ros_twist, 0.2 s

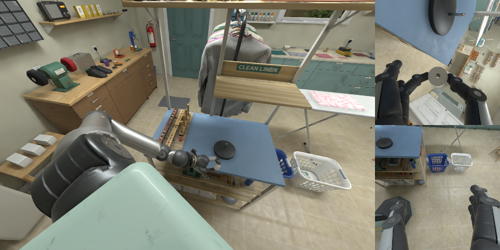R 308 -574 1181, 63 27 -73, 49 -86 11, 126, tips 0 -75 145, 23 74 147, 0 74 147, -23 74 147. L 445 151 972, 63 -52 -58, 56 -21 80, 30, tips 0 25 145, 23 -78 145, 0 -22 146, -23 -78 145. Base. Head 42 46. Camera 111 53 1614, 52 47 -72, 67 -74 0

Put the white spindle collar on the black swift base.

right_twist: {linear: {x: 0.000, y: 0.000, z: 0.000}, angular: {x: 0.00, y: 0.00, z: 0.00}}
right_gripper: {position: 0.126}
right_thumb: {thumb_x: 0.000, thumb_y: 0.000, thumb_z: 0.000}
right_index: {index_x: 0.000, index_y: 0.000, index_z: 0.000}
right_middle: {middle_x: 0.000, middle_y: 0.000, middle_z: 0.000}
right_ring: {ring_x: 0.000, ring_y: 0.000, ring_z: 0.000}
left_twist: {linear: {x: 0.191, y: -0.136, z: 0.143}, angular: {x: 0.57, y: -0.60, z: -0.68}}
left_gripper: {position: 0.014}
left_thumb: {thumb_x: 0.000, thumb_y: 0.000, thumb_z: 0.000}
left_index: {index_x: 0.000, index_y: 0.000, index_z: 0.000}
left_middle: {middle_x: 0.000, middle_y: 0.000, middle_z: 0.000}
left_ring: {ring_x: 0.000, ring_y: 0.000, ring_z: 0.000}
cmd_vel: {linear: {x: 0.000, y: 0.000}, angular: {z: 0.00}}
head: {pan: 0.00, tilt: 0.00}
